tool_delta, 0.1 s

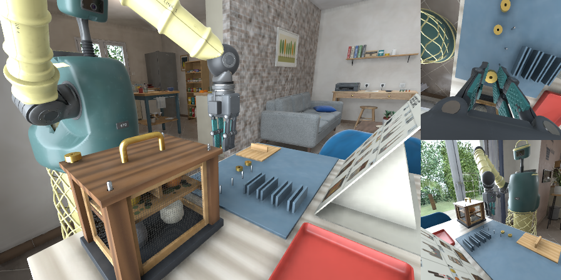R 34 187 577, -1 100 0, 75 0 -66, 21. Base. Camera 328, -1 29 96, 100 3 0

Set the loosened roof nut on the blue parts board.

R526494547499500514491 B500500500
